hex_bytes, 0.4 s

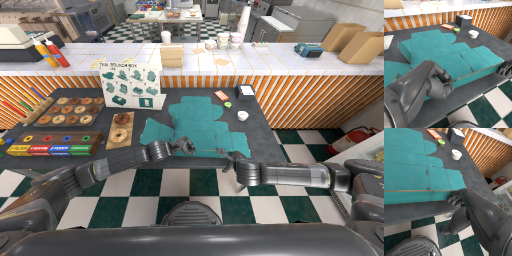R 177 604 257, -25 96 8, 57 9 82, 70, tips 15 4 124, 21 89 126, 4 89 125, -12 89 122, -28 91 108. L 4 591 320, 57 81 -10, -13 -4 -99, 0, tips 17 -37 123, 21 -49 124, 5 -50 124, -12 -50 121, -27 -49 109. Base. Head -1 51. Camera 655, 0 78 63, 100 0 0

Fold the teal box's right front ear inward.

A4A97B88E81991C4EE44B8008008008008008008008008008008008008008008007FF7FB802800800800FFF800800800800800800800800800800800800800800800800800800800800
